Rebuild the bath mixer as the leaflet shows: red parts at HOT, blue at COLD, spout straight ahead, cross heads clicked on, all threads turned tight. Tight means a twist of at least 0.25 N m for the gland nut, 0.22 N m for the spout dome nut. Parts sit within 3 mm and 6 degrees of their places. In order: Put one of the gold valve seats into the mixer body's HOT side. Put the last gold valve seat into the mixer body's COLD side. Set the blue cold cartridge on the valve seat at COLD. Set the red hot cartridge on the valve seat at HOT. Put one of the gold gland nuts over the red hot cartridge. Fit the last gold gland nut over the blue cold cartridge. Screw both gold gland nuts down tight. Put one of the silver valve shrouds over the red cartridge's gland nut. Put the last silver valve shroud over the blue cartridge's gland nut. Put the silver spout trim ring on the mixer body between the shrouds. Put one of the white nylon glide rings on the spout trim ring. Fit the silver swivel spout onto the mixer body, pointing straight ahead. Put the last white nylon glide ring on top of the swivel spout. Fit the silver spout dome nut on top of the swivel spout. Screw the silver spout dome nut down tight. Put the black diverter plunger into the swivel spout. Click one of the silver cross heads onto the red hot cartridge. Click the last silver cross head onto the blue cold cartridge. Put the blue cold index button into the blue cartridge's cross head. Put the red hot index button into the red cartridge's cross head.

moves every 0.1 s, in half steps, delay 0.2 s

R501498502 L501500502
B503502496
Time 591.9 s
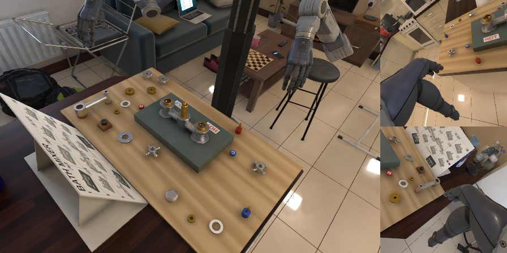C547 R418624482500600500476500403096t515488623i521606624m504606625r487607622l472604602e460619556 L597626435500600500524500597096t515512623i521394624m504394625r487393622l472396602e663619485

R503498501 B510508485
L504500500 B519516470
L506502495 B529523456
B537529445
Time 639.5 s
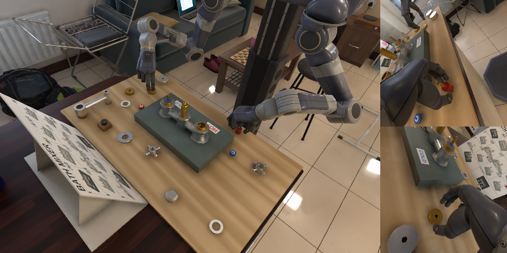C547 R471667467500600498504498400050t515515625i523579625m506579625r490540566l479539560e516660533 L563671412498600501584502446029t515475624i524432626m506431625r490460566l479461559e653645416

Lt500496500i500506500m500505500
Lt500496500i500506500m500505500
Lt500499500i500502500m500501500
Lt501495499i499503499m500502499r500500499
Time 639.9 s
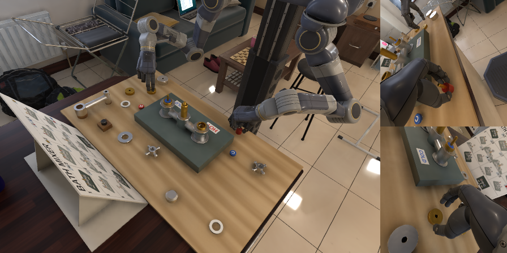C547 R471667467500600498504498400050t515515625i523579625m506579625r490540566l479539560e516660533 L563671412498600501584502446019t515472625i524438626m506437626r490460566l479461559e653645416

Lt501490497i499504498m500504498r500500497l500500498
Lt501487496i499506497m500505497
L501496501t501488497i499506498r500500497l500500497
L501476501t501488497i499507498m500506498r500500497
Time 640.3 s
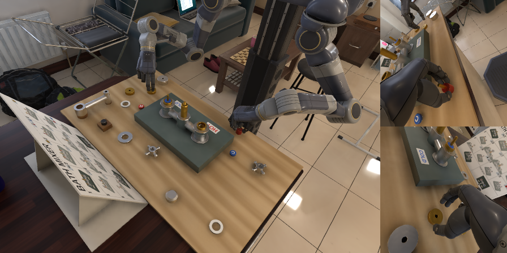C547 R471667467500600498504498400050t515515625i523579625m506579625r490540566l479539560e516660533 L563671412498600501584502446017t515471624i524439626m506438626r490460565l479461558e653645416

L500452500r500500497l501500498
L496424498r500500497l501499498
L483406493
L450414478r500500497l500500498e442454391
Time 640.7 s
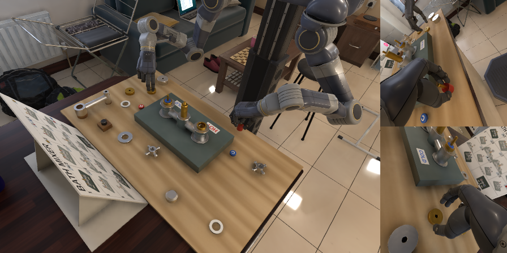C547 R471667467500600498504498400050t515515625i523579625m506579625r490540566l479539560e516660533 L563664412498600501584502446016t515470624i525440625m506438625r490460561l479460556e652644414

L414434461e418442382
L393448453r500499498l500500498e401442398
L388458453e397446421
L393464453e404450441
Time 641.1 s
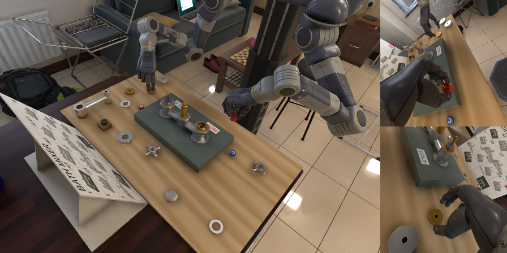C547 R471667467500600498504498400050t515515625i523579625m506579625r490540566l479539560e515660533 L549647406499600501584502446016t515470624i525440625m506438625r490460558l479460553e640635392

L406472458t502488497r499499499l500499499e417456459
L434490471
L463506482
L486508491r500499499l500499499
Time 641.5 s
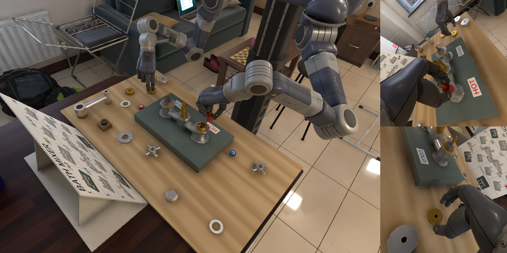C547 R471667467500600498504498400050t515515625i523579625m506579625r490540566l479539560e516660533 L527640397499600501584502446016t515470624i525440625m506438625r490459557l479459552e619623379

hold
L503500500499498501500
hold
hold
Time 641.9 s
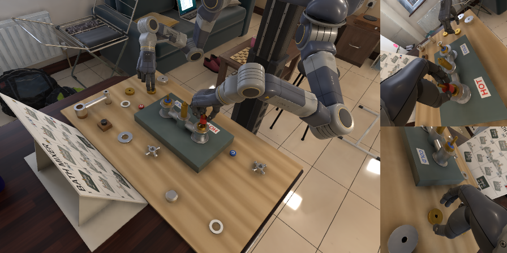C547 R471667467500600498504498400050t515515625i523579625m506579625r490540566l479539560e516660533 L524641395498600501584502446016t515470624i525440625m506438625r490458556l478458551e615622378

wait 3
L501500504
hold
hold
L501498501
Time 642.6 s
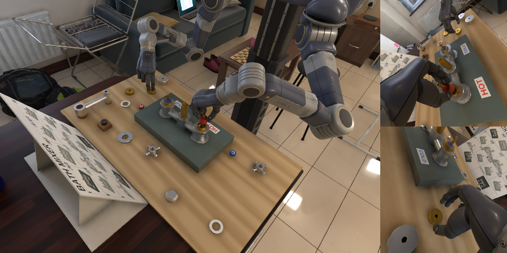C547 R471667467500600498504498400050t515515625i523579625m506579625r490540566l479539560e516660533 L524641395498600500585502447016t515470624i525440625m506438625r490458556l478458551e615623378

hold
L500500500
L499506499
L497512500500502503500
L499514501
L501514501500500500500
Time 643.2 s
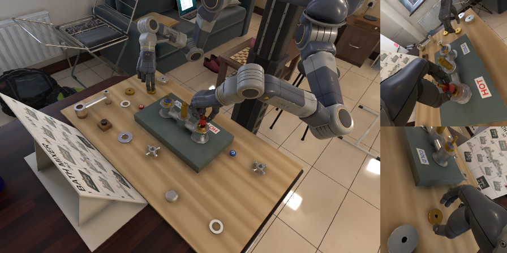C547 R471667467500600498504498400050t515515625i523579625m506579625r490540566l479539560e516660533 L523642395498600500584502446016t515470624i525440625m506438625r490458556l478458551e615623378

L503516500
L503516500
L501514501
L501510501
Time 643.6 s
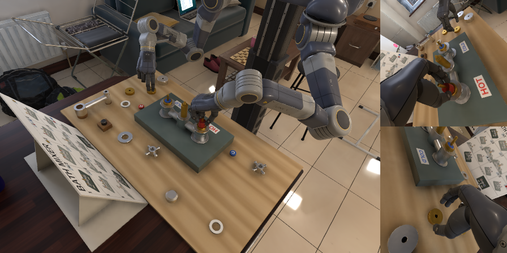C547 R471667467500600498504498400050t515515625i523579625m506579625r490540566l479539560e516660533 L523646395497600500584502446016t515470624i525440625m506438625r490458556l478458551e615625379

hold
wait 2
Lt501494499i499503499m500503499
Lt500499500i500501500m500501500
Lt500501500i500498500m500498500
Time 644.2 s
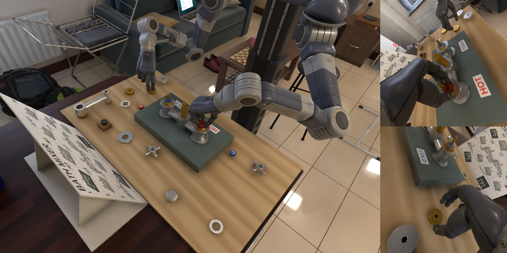C547 R471667467500600498504498400050t515515625i523579625m506579625r490540566l479539560e516660533 L523648395497600500584502446016t515470624i525440625m506438625r490458556l478458551e616626380

L501500501t500502500i500497500m500497500
Lt500503500i500496500m500496500
Lt500507500i500490500m500492500r500501502l500501501
Lt500505500r500503503l500500503
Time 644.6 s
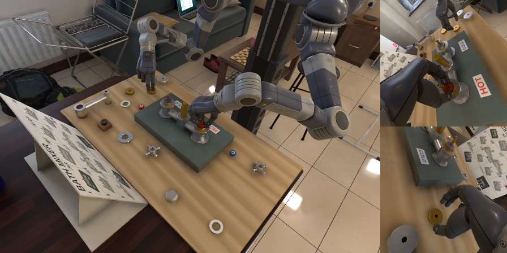C547 R471667467500600498504498400050t515515625i523579625m506579625r490540566l479539560e516660533 L523648395497600500584502446020t515472625i525438626m507436626r490458556l478458551e616626380

Li499494500r500501506l500501503
Ll501502506
Lr500500503
R501508501 L501490501r500500502l500500503
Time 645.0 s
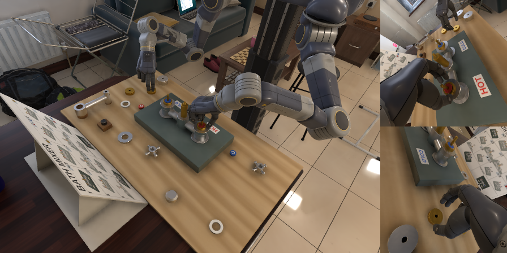C547 R471667467500600498504498400050t515515625i523579625m506579625r490540566l479539560e516660533 L523648395497600500584502446034t515478625i525428626m507428626r490460559l478459553e616627380

R499524501501500499500 L501476501r500500502l500500502
R499532501 L503464503r500500502
R500528503 L503460503r500500502
R501518501 L501468501r500500502e495478488
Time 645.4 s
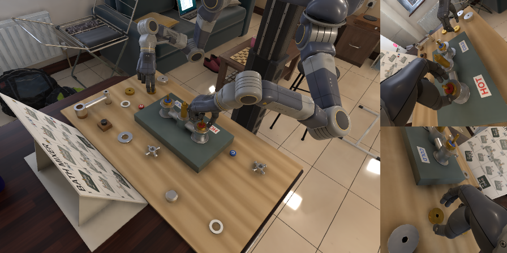C547 R471670467500600498504498400050t515515625i523579625m506579625r490540566l479539560e517660533 L523646395497600500584502446035t515478625i524428626m507428626r490460563l478460558e615625379

L501484501
hold
hold
hold
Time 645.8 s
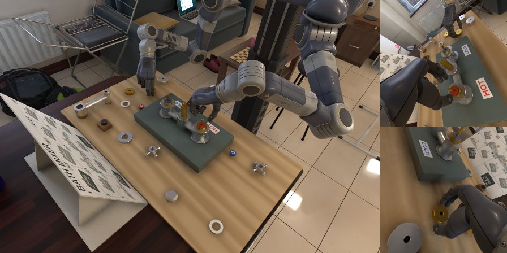C547 R470674467501600498504498400050t515515625i523579625m506579625r490540566l479539560e520661531 L523640395497600500584502446035t515478625i524428626m507428626r490460566l478460559e614622377

hold
Rt500506500i500495500m500495500
hold
Ri500495500m500495500
Rt500505500i500495500m500495500
Ri500495500m500495500
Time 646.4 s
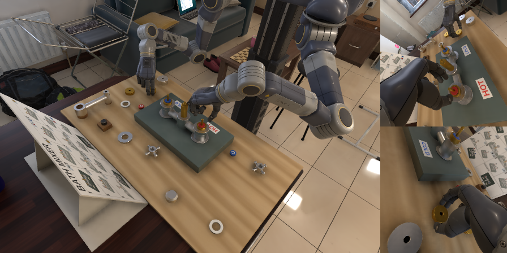C547 R470674467501600498504498400041t515519625i523575625m506575625r490540566l479539560e520661531 L523640395497600500584502446035t515478625i524428626m507428626r490460566l478460559e614622377

Rt500500499i500495500m500498500
Rt501506499i500498500m500498499
R503500503t501514497i499496499m500495498r500500497l500500498
Rt502520496i499494499m500493498l501500497
Rt501518496i499493498m500493498r500500497
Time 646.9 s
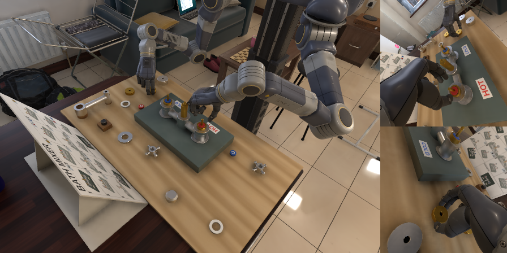C547 R470674467501600498504498400037t515520624i524571626m506572625r490540566l479539560e520661531 L523640395497600500584503446035t515478625i524428626m507428626r490460566l478460559e614622377

R501488501t501518496i499491498m500491498r500500497l501501497 L505492493
R501468501t501517496r500500497 L511482479500496500500
R501438501r500500497l500500498 L522480453500488500500
R501410501r500500497l500500498e419468530 L535486423500476500500
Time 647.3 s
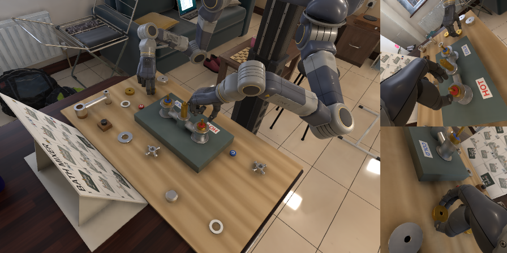C547 R470673467501600498504498400034t515522624i524572625m506572625r490540562l479539556e520661532 L523639394497600500584502446035t515478625i524428626m507428626r490460566l478460559e614621377

R504392496 L546492399499470499500
R512384489r500501497l500501498 L553494388499470499500e544488501
R529396466e396434507 L553496382501470499500e537484499
R550422436e409438485 L552496384501472499500e528482499
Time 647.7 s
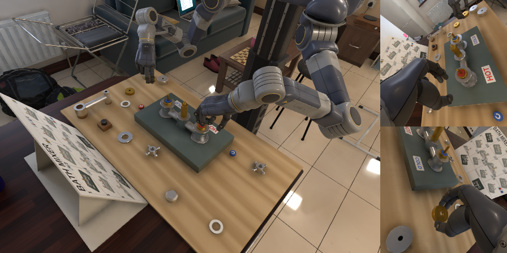C547 R470655467500600498504498400034t515522624i524572625m506572626r490540559l479540554e504655537 L530636378498600500592502460035t515478625i524428626m507428626r490460566l478460559e621620377

R567450416m500491497r499501499l500501499e427454452 L552496384499472499500e521482497
R574466406e443466430 L553496382499470499500e514478495
R575474403e452466417 L550496388499472499500e507476493
R575478403r500502499l500501499e460464407 L547494396499474499500e500474492
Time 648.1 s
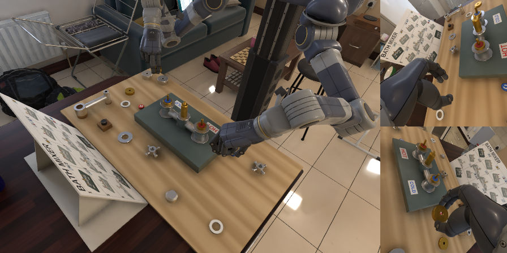C547 R480638454500600499504499400034t515522624i524572625m506572626r490541557l479541552e484642533 L541635352499600500598501481035t515478625i524428626m507428626r490460566l478460559e628616377

R574478406e467462401 L540496416499478499500
R574476406e477458394 L527496441497484500500
R573476405e490456390 L516496467497492500500
R573476405e503456390 L506496489
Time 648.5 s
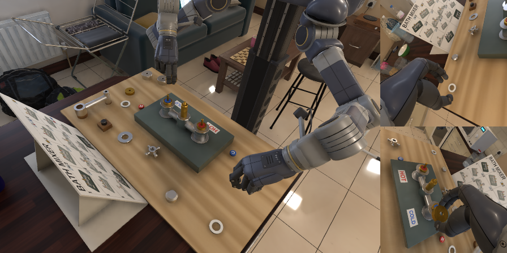C547 R496632432500600499504499400034t515522624i524572625m506572625r490543556l478542551e474634513 L551635329500600501600500500035t515478625i524428626m507428626r490460566l478460559e629611375

R573478405e514456393 L501498501
R573480405e524456398
R567496416
R552526435e540508448
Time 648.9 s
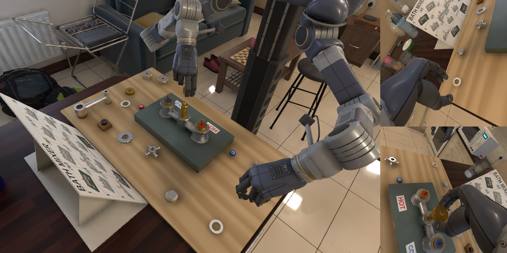C547 R512628411500600499504499400034t515522624i524572625m506572625r490543556l478542551e474623488 L552635324500600500600501504035t515478625i524428626m507428626r490460566l478460559e628610375

R529546460
R509550486
R497536500
R497516505
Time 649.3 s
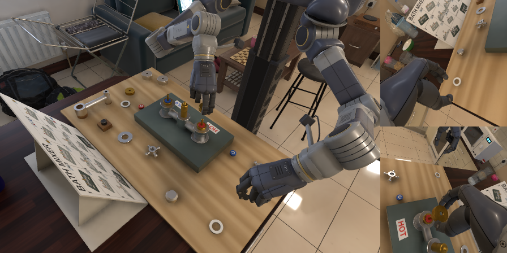C547 R524632395500600499504499400034t515522624i524572625m506572625r490543556l478542551e481622475 L553635324500600500600501504035t515478625i524428626m507428626r490460566l478460559e629610375

hold
hold
hold
hold
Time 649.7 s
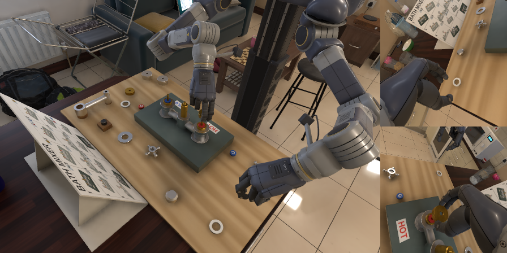C547 R524636395500600498504498400034t515522624i524572625m506572625r490543556l478542551e482625476 L552635324500600499600500504035t515478625i524428626m507428626r490460566l478460559e629610375

hold
R496498504 L497496505
R496498504
hold
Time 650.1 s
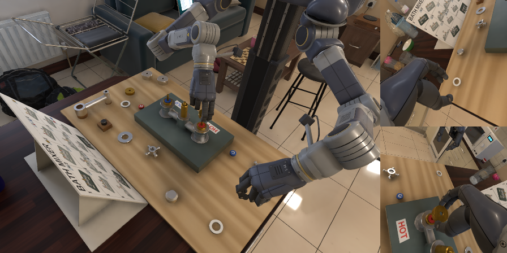C547 R524636395500600498504498400034t515522624i524572625m506572625r490543556l478542551e482625476 L552635324500600500600500504035t515478625i524428626m507428626r490460566l478460559e629610375

hold
R498504504
R497508505500500503500
R497512505
R498516504t503517496
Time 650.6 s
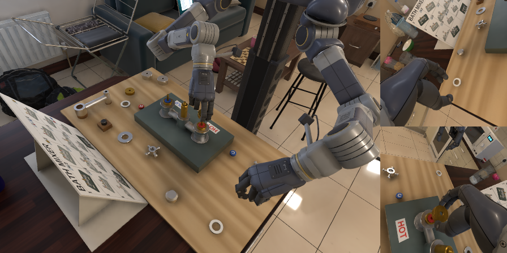C547 R523637395500600498504498400034t515522624i524572625m506572625r490543556l478542551e482625477 L552634324500600500600500504035t515478625i524428626m507428626r490460566l478460559e628610375

R498520504
R501524504
R501528504
R500532503
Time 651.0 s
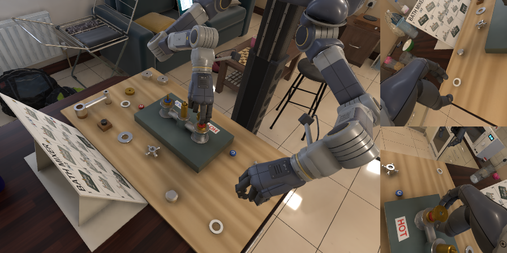C547 R523641395499600499504499400034t516522624i524572625m506571625r490543556l478542551e482628479 L552634324500600500600500504035t515478625i524428626m507428626r490460566l478460559e628610375

R500528503
R500518503t500517496
R500508503
hold
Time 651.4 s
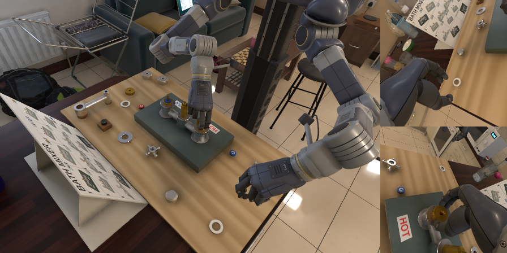C547 R523647395499600499504499400034t516522624i524572625m506571625r490543556l478542551e484632481 L552634324500600500600500504035t515478625i524428626m507428626r490460566l478460559e628610375

hold
hold
Rt500509498i500496499m500496499
R500502503t501500500i500501500m500500501
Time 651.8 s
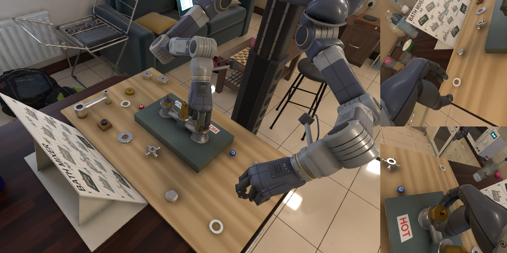C547 R523648395499600498504498400034t516522624i524571625m506571625r490543556l478542551e484632482 L552634324500600500600500504035t515478625i524428626m507428626r490460566l478460559e628610375

Rt500499500i500502500m500502500
Rt500498500i500503500m500503500
Rt500496500i500503500m500503499
Rt500492500i500507500m500508500r500499502l500499501
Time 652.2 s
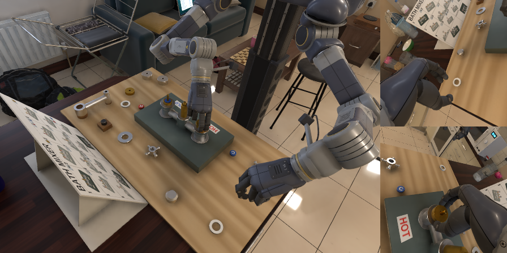C547 R523649395499600498504498400037t516520624i524573625m506573626r490543556l478542551e484632482 L552635324500600500600500504035t515478625i524428626m507428626r490460566l478460559e628610375

Rm500506500r500496504l501497503
Rt499496500r500499505l501498506
Rr500499503l501498505
Rr500501504l500500502
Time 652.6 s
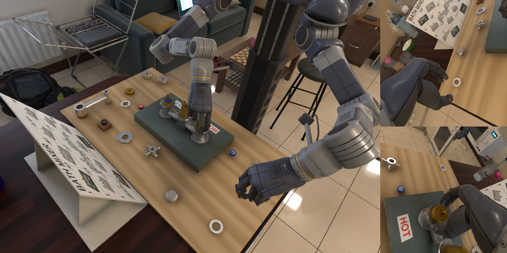C547 R523649395499600498504499400051t516514624i524579625m506580625r490542558l478541552e484632482 L552634324500600500600500504035t515478625i524428626m507428626r490460566l478460559e628610375

R498490504r500501503l500500502
R498474504r500501503
R500460503r500500502
R500454503l500500502e490472482
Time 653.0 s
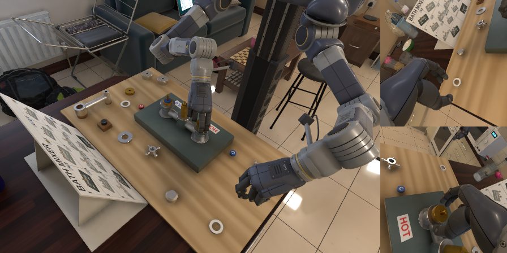C547 R523648395499600499504499400053t515513624i524581625m506580625r490541563l478539557e484632482 L552634324500600500600500504035t515478625i524428626m507428626r490460566l478460559e628610375

R501464504r500499501e491476487
R501482504r500499501
Rl501500501
Rr500499501
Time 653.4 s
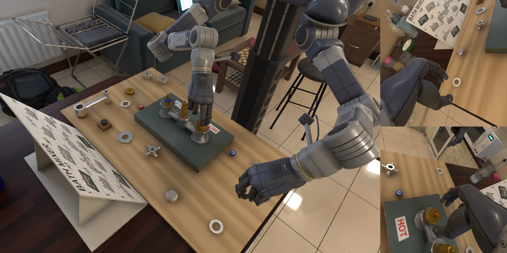C547 R523640395499600498504498400053t515513624i524581625m506580625r490541565l478539559e482627478 L552634324500600500600500504035t515478625i524428626m507428626r490460566l478460559e628610375

hold
R500488503500498500500t500503500i500498500m500499500
R500466503500496500500t500508499i500496500m500496499r500500498l500500498
R485450516500492500500t500503500i500498500m500498500r500501500l500500499
R461450538500482500500t500499500i500501500m500501500
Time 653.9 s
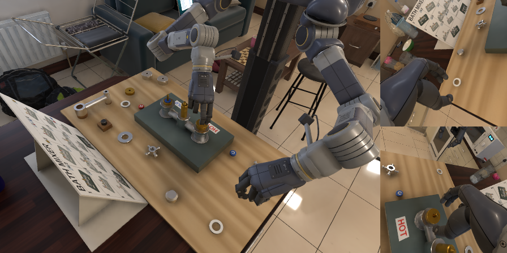C547 R523638395499600499505499400052t515513624i524580625m506580625r490540566l479539560e482626478 L552634324500600500600500504035t515478625i524428626m507428626r490460566l478460559e628610375

R433466560500476500500r500500501l500500501
R414494578499474499500i500501500m500501500e464520583
R406512584499474499500e472532598
R405516586500476500500e485532594
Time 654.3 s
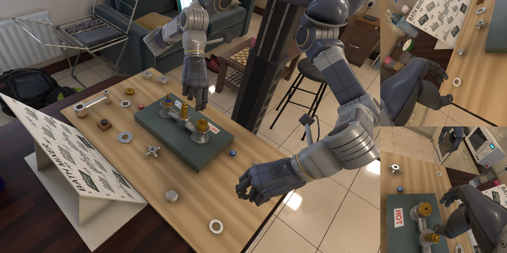C547 R515629402499600498517499401049t515515624i524579625m506579625r490541566l479539559e477624483 L552635324499600500600501504035t515478625i524428626m507428626r490460566l478460559e628610375

R406518584503476500500e493528587
R406520584501476499500e497520581
R405520586500476500500
R405518586501476501500
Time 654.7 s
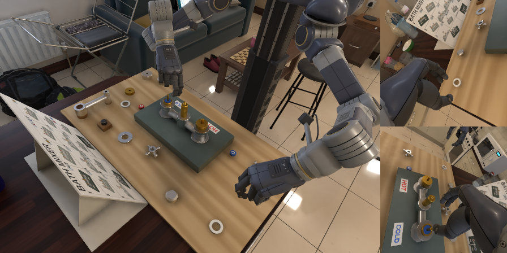C547 R494632421500600498535498406050t515515624i524579625m506579625r490540566l479539560e473631504 L552634325500600499600500504035t515478625i524428626m507428626r490460566l478460559e628610375

R405518586503476500500
R406518584501474499500e490484555
R408518583500474500500e480464564
R405520583501476501500e477450564
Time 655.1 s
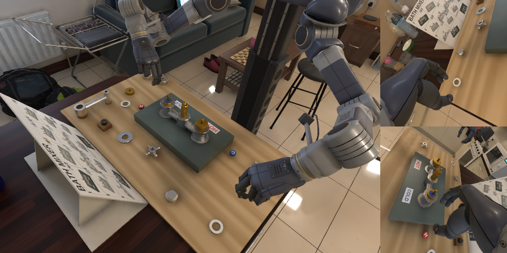C547 R474637439501600498551498414050t515515624i524579625m506579625r490540566l479539560e474633518 L552634325500600500600500504035t515478625i524428626m507428626r490460566l478460559e628610375

R412536579501474501500e482450554
R424560568500472500500e491470532
R448582547500472500500e501498507
R478598520501476501500e508520490 L501500501
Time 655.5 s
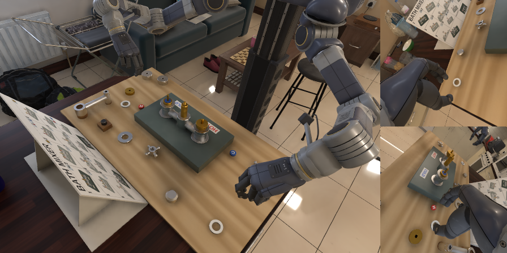C547 R454642457501600498567498426050t515515624i524579625m506579625r490540566l479539560e470625532 L552634325500600499600500504035t515478625i524428626m507428626r490460566l478460559e628610375

R497592503500482503500e511524488
R503566500
R504536502
R503514503
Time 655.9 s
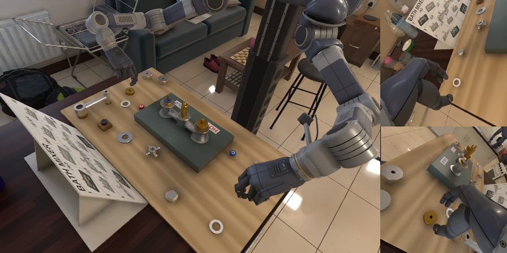C547 R446662463502600498579497439050t515515624i524579625m506579625r490540566l479539560e472627533 L552634325500600499600500504035t515478625i524428626m507428626r490460566l478460559e628610375

R501502501
hold
hold
hold
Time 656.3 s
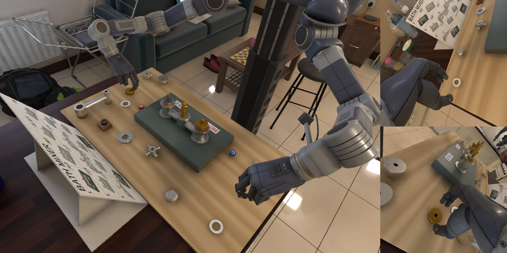C547 R447667463501600498579498439050t515515624i524579625m506579625r490540566l479539560e473629532 L552634325500600499600500504035t515478625i524428626m507428626r490460566l478460559e629610375

hold
R503498500
R504498499
hold
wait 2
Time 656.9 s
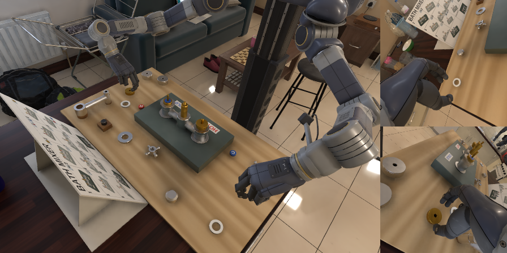C547 R447667463501600498579498439050t515515624i524579625m506579625r490540566l479539560e473629532 L552634325500600499600500504035t515478625i524428626m507428626r490460566l478460559e628610375

R501516504501500499500
R501532504
R501534504
R503524503501500501500
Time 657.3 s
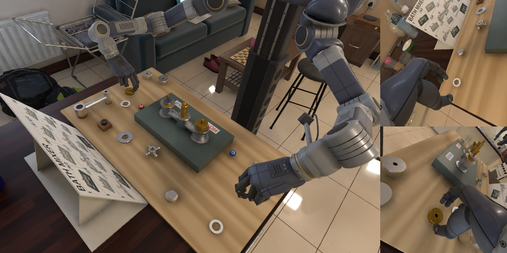C547 R447670463502600499579498439050t515515624i524579625m506579625r490540566l479539560e473629532 L552634325500600499600500504035t515478625i524428626m507428626r490460566l478460559e628610375

R503512503
R501504501
hold
R501498501
